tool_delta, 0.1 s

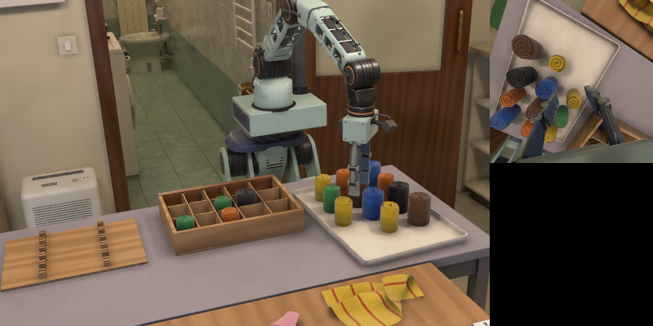R 254 668 1431, 0 100 1, -48 0 -88, 64. Base. Camera 801, -2 39 92, 100 5 0

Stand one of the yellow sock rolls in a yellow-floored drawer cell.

R546490502500501500500 B500500500
